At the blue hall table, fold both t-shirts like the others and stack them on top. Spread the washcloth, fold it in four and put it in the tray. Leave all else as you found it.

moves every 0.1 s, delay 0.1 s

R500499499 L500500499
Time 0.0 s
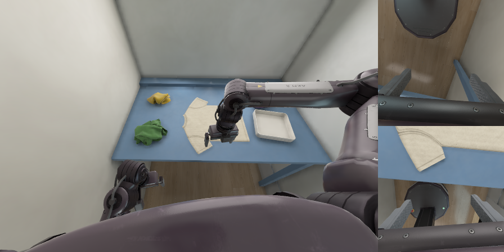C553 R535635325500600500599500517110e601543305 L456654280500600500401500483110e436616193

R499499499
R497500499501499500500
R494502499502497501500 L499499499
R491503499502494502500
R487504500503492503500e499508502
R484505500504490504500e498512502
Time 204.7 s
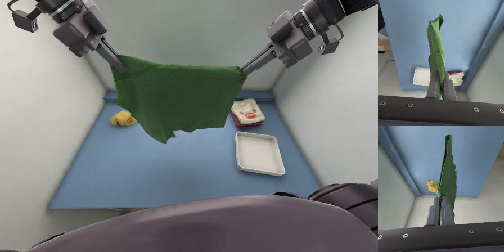C554 R539549336443581516498518402003e621523270 L455546333534593516493486599004e396501257

R500497494 B462503486
B451504482
B443505480
B441505479
B442505479
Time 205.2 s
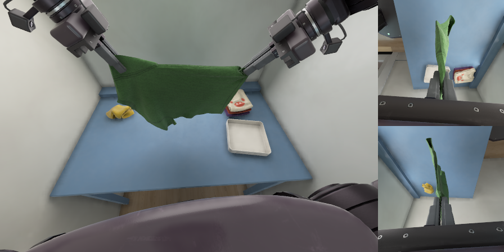C554 R539548336443580516498519402002e620524274 L455545332534593516493485599004e395501260

B448504480
B456504483
B466503487
B480502493
hold
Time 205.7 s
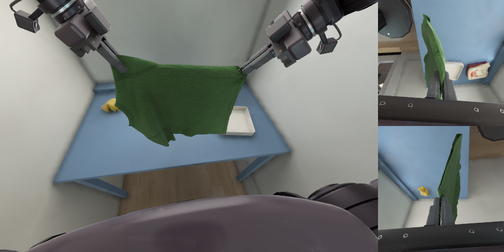C553 R539549338443581516498519402002e620523274 L455546335534593516493485599004e396501261

hold
hold
hold
hold
hold
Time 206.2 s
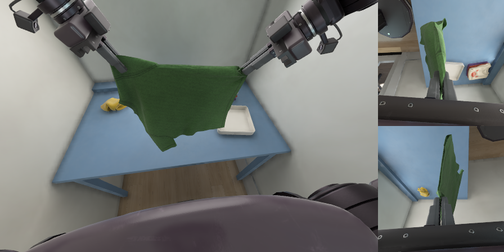C554 R539549337443581516498518402002e621523269 L455547333534593515493486599004e396501257

hold
hold
hold
hold
hold
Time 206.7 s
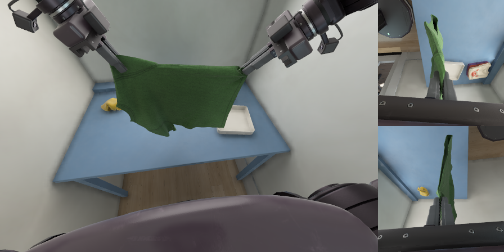C554 R539549337443581516498518402002e621523270 L455546334534593516493486599004e396501258

R494498484499498500500 L494499476499499500500e492497482
R488498471497496499500 L488499456498498500500e484495464
R485499467496495499500 L486499450497497500500e484497460
R486500469495495499500 L487500454496497499500e487502468
R489501475495495500500 L490502461496497499500e488507477
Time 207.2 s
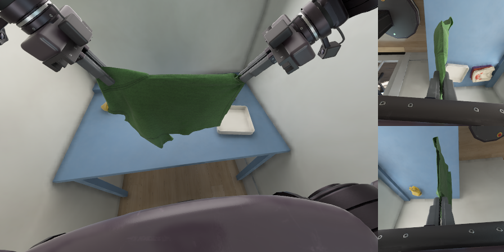C553 R535549326443582509504514401002e622524270 L451546318533593514489488599004e390500245

R491502479495494500500 L492503467495497500500e488509482
R494502480495494499500 L494503471495497500500e491508486
R496502480495495499500 L496502474496498500500
R498503480496496500500 L499504477497498500500
R501508482497497500500 L500509480498498500500
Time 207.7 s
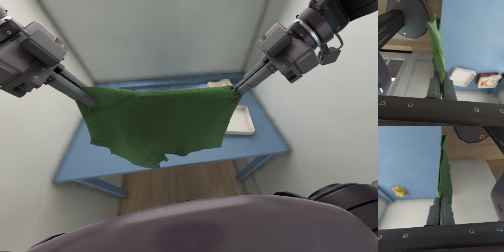C554 R531550315444583496514505401003e621523269 L448548301533594510484496599004e384505234

R502520485 L501520484
R502531488 L502531488
R501537492 L502537492
R501538495 L501537495
R501536496 L500536496
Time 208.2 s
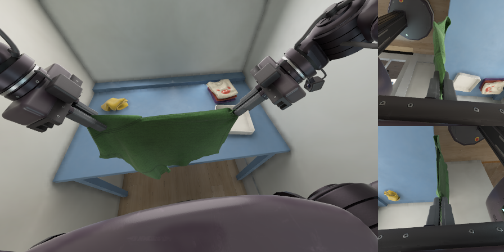C553 R532565309444582493516503401003e625533268 L449563295533594509483497598004e378514232

R501534497 L499535497
R500534498 L499534498
R500535499 L500534499
R500534499 L500534499e497509503
R501534499 L499534499e498508503
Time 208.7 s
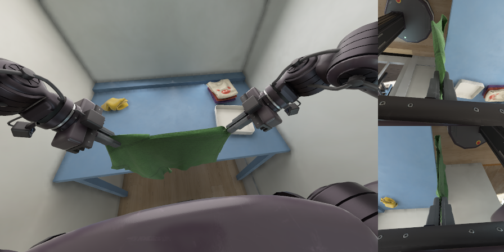C553 R532584309444582493516503401002e627542266 L449582295533594509483497598004e374524233

R501533499 L499533499e497509504
R500533500 L500533499
R499533503501500500500 L499533503
R499533507 L498533507501500500500e498515512
R499533511 L497533510e499517515
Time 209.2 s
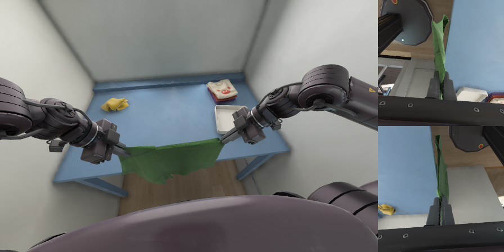C553 R531604310444582493516503401002e628547265 L448602296533594509483497598004e373529236

R498532513501500500500e497499515 L497532513501500500500
R498530515502501500500 L497530515
R498528515 L497528516
R498525518e490497522 L497525518501500500500
R497524521e489499525 L496523520
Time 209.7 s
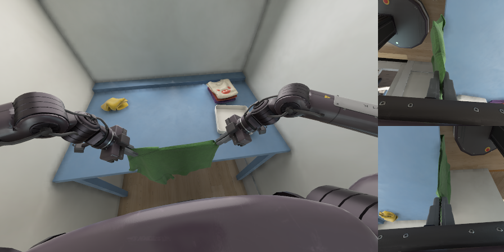C553 R530620318444582495515504401003e625545272 L447619304533594509483496598004e373534245

R496522525 L496522524
R496521527 L495521527
R496520528 L495520529
R495518529 L495518529
R495515530 L495515529
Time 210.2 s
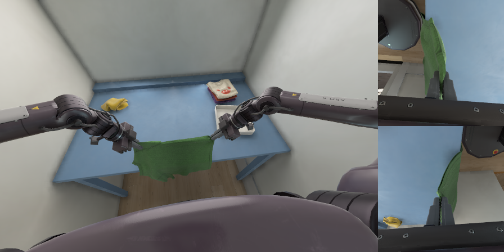C554 R528633332444582495515504401003e618545286 L445631318533594510483496598004e377535257

R496514529 L495514529
R496513529 L495513529
R495513529 L495513529
R495512530 L495512530
R495511531 L495511531
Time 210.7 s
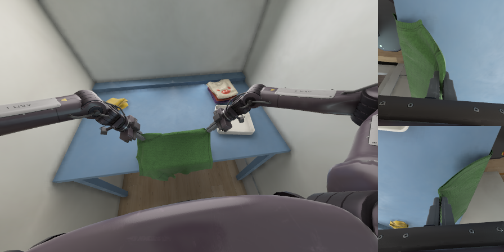C554 R525641349443582495515504401003e608547298 L442640335533594510483496598004e384539269

R495510532 L494510531
R495509532 L494509532
R495508532 L494508532e524506524
R495506530 L495506530
R497503518 L497502519
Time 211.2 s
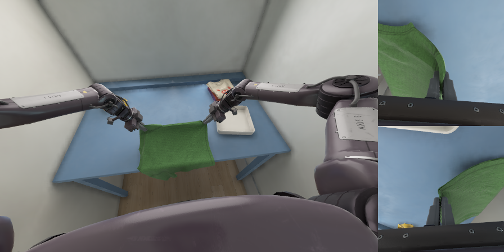C554 R522647367443582495515504401002e595550309 L439645353533594510483496598004e393542280

hold
hold
hold
R500499499
hold
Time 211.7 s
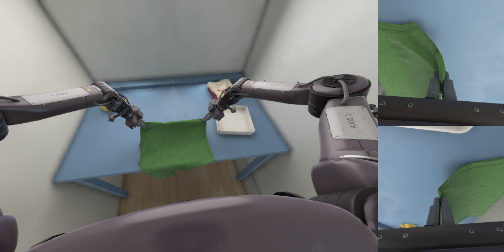C554 R521647370443582496515505401002e591552311 L438645356533594510483495598004e396543283

hold
hold
R502499498
R502499499
hold
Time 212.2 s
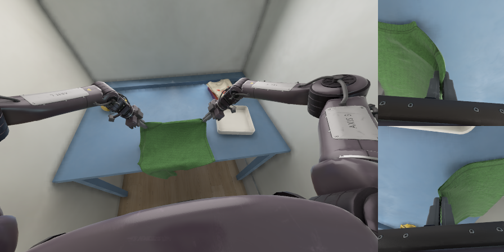C554 R522648370443582495515505401002e591552311 L438646356533594510483495598004e397543283

hold
hold
B503500500
B510500500
B517500500
B523500500
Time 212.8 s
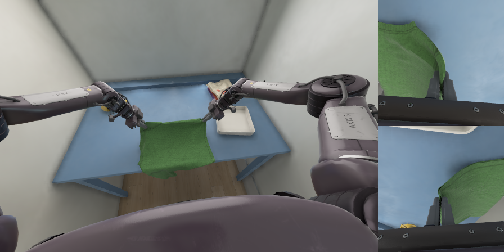C553 R521647371443582496515505401002e590552312 L438645357533594510483495598004e396543284

B529500500
B535500500
B539500500
B541500500
B543500500
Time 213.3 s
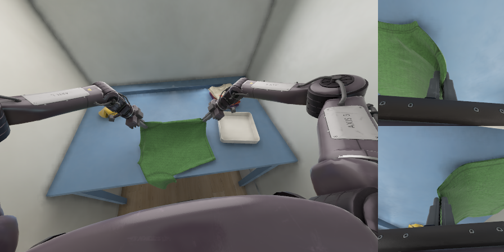C554 R521648371443582495515505401002e590552311 L438646357533594510483496598004e397543284

B544500500
B544499500
B542499500
R501499498 L500499498 B540500500
B537500499
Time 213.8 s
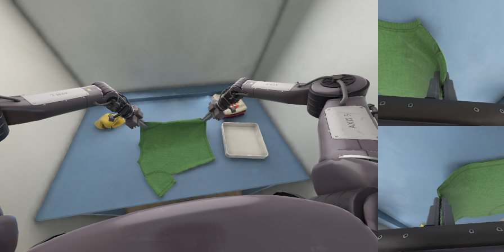C554 R522648370443582495515505401002e591552311 L438646356533594510483496598004e397543283

B532500499
B527500500
B521500500
B514500500
B507500500
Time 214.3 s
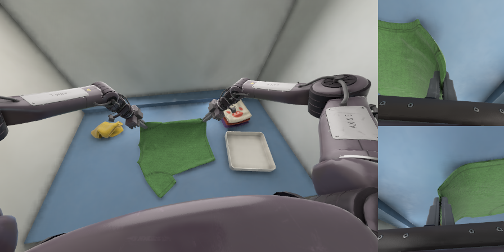C554 R522648370443582495515504401002e591551310 L438646356533594510483496598004e396543282

hold
hold
hold
hold
hold
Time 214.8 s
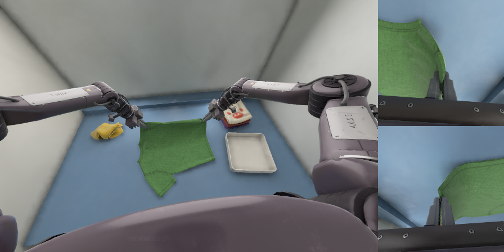C554 R522647371443582495515505401002e591552311 L438645356533594510483495598004e396543283

hold
hold
hold
hold
R498506500 L499506500
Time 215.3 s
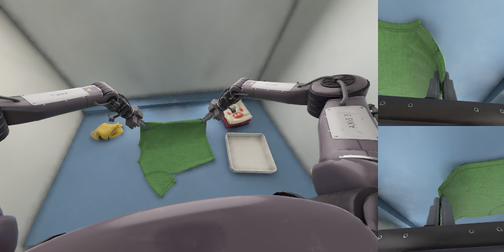C554 R522648370443582495515505401002e591552311 L438646356533594510483496598004e396543283

R497513503499499500500 L498514502499500500500
R497516504 L497517503
R497515505 L497515505
R497514505499499499500 L497513505499500500500
R498512506 L498512505
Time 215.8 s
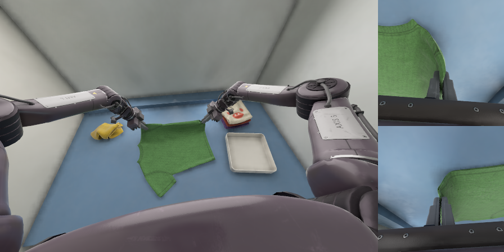C554 R520654372443582494516503401002e586556313 L437652358533594509483497598004e399548285

R498511507 L498512507499500500500e515519510
R498512508499500500500 L498512508e517518510
R498512510 L498511510498500500500e523517512
R499510510499500499500 L498510511e525515512
R500505506 L500506506
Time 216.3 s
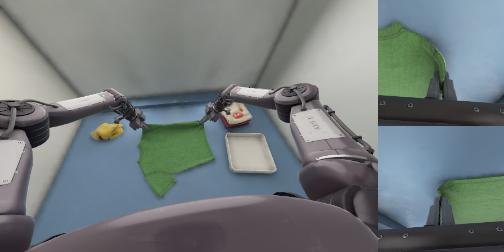C554 R519661378444582491517501401002e575562316 L436659363534594507483499599004e407555290

R500500501500500500500
hold
hold
hold
hold
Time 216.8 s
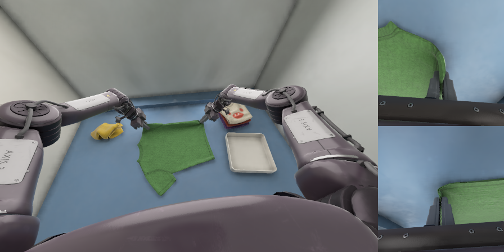C554 R519663380444583491517500401002e572564317 L436661365534594506483500599004e409557292

hold
hold
R500498497
L500498497
hold
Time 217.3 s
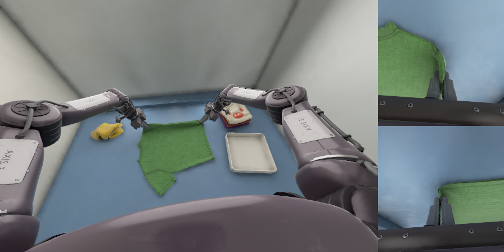C554 R519663379444583491517500401002e572564316 L436661365534594506483500599004e410557292

hold
hold
R501498497504500500500 L501492494503498501500
R501496495508500500500 L502484489507497502500
R502495494510500500500 L502482486510496503500
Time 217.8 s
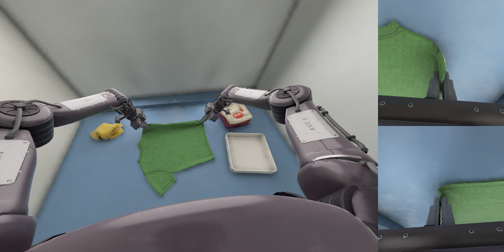C554 R519663379444583494517504402002e574563315 L436659363532594510481496598004e407555290

R502496494510500501500 L503486485510496503500
R502497494510501501500 L504490485510496503500
R502499494511501500500 L505493485510496504500
R502499494511500500500 L505495484511495504500
R503498493511500500500 L505496482511495504500
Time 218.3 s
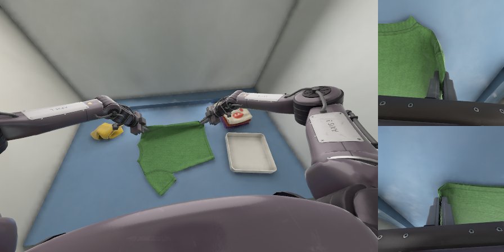C554 R520662377444582511516524404002e587560312 L439653356524592530474476594004e391550279

R502498493511501500500 L505498481510496504500
R502499493511501500500 L505500482510496504500
R502501494510501500500 L505503482510496504500
R502503494510501501500 L505505483510496504500e496504495
R502503494510501501500 L505507483510496504500e499507497
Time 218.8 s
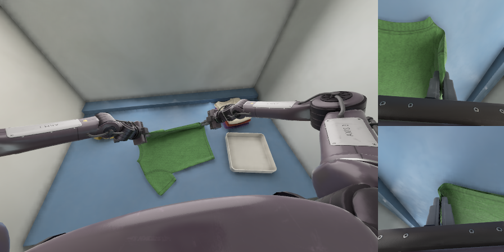C554 R521662374444578527515542410002e597560307 L441654347514586549470456585004e384552271

R502503494510501501500 L505509484509496504500e499515496
R502503494510501500500 L505509484509496505500e497520494
R502502495509501500500 L504508485510496505500e501518497
R502504494508501500500 L504511486509496505500e502519499
R502504494508501500500 L504512487509496505500e503523498
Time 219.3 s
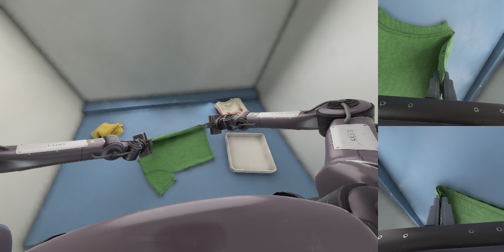C554 R522664372443571542512557419002e602563303 L444659339502577564468440573004e383559268

R502504495508501499500 L504513487509497505500e505522500
R502504496507501499500 L503513488509497504500e508519504
R501502497505500500500 L501508493e507513504
R500500498502500500500 L500502497502499501500
hold
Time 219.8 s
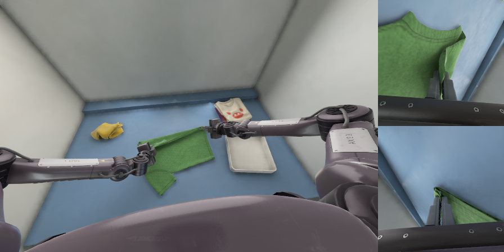C554 R522666370444566550512566426002e603566301 L446665334493568573469429564004e385568268

hold
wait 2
R500499500
L499500500
hold
hold
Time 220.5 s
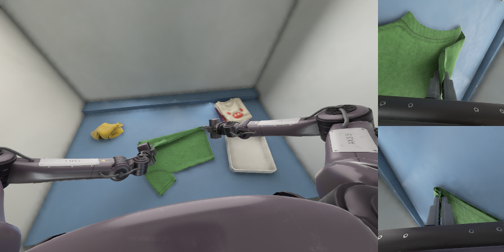C554 R522666370444566550512566426002e603566301 L445665334493568573469429564004e385569268

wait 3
R501499495500501499500 L500499499
R503500491499502498500
R503500488499502497500
R503499489500502497500
R502499493500502498500
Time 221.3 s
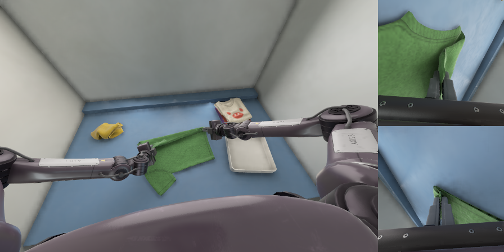C554 R523666367447568550512565425002e604565300 L445665334493568573469429564004e385569268

hold
hold
hold
hold
R500499499500500500517 L500499499501500500518
hold
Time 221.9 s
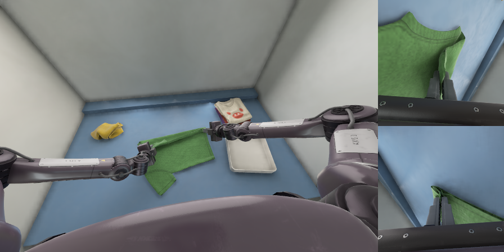C554 R524666365449569551512565425002e605565299 L445665334493568573469429564004e385569268

hold
hold
hold
hold
hold
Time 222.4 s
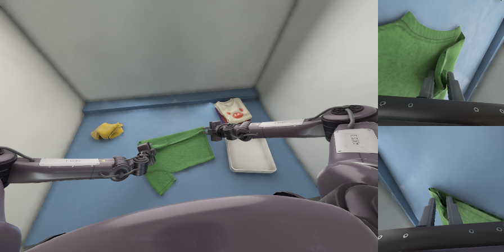C554 R524666365449569551512565425019e605565299 L445665334493568573469429563022e386569269

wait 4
R500501495495500496500 L502501493494501499500
R500502492489500493500 L503502488488502499500
R500500491487500492500 L502501487486503499500
R501501491487500491500 L502501488485503499500
R501501491487500490500 L503501488485502498500
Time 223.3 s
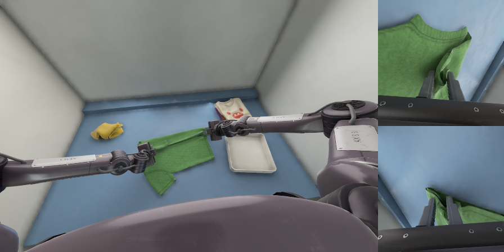C554 R524667363455579542517553417019e603562302 L447665331496577563470439573022e383569265

R502501491487500490500 L502501488485502498500
R502501491487500491500 L502502487485502499500
R502501490487500491500 L502501488485502499500
R502500490487500491500 L503501488485501499500
R502500490487500491500 L503500487484501499500e510496516
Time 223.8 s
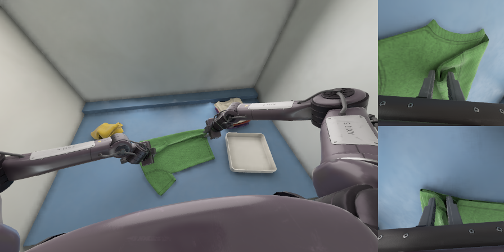C554 R525668358471593520524528407019e595558308 L448666325501592539472463588022e384570266

R503500489487500491500 L503500486484501499500
R503500487487499491500 L503500485485501499500
R503499486487499491500 L504500484485501499500
R503499486488499492500 L504500484485500499500
R503498488492500495500 L504499486490500500500
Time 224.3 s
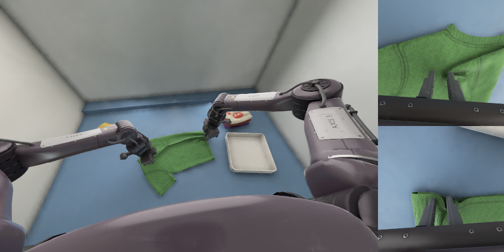C554 R527668352487599496527500404019e583556315 L450667317504599511473491596022e389569273

R502496490497502497500 L504497488495500501500
R502493491501503499500 L504494490
R501491492503503500500 L504491491499500501500
R501488493503502501500 L503489491499500502500
R501485493502502501500 L503487492
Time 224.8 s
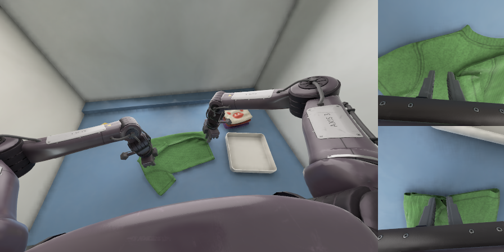C554 R528666347492599491524494403019e582555315 L452664311503600501473500596022e391568275

R501482494502503501500 L504484493500500501500e502487506
R500480494503503500500 L504481494500500501500e503480509
R500477494503503500500 L503480494500500502500e505479510
R501478494502503501500 L503481494e504480508
R501486496 L502487496
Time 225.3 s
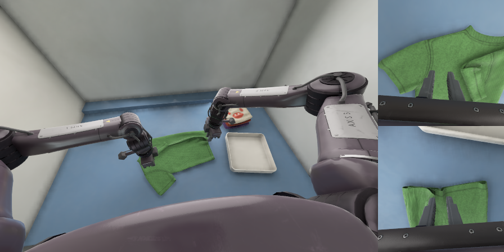C554 R528656344491600497519499402019e590550312 L454656308500600500472500596022e392561278

hold
hold
hold
hold
R500499498501500500500
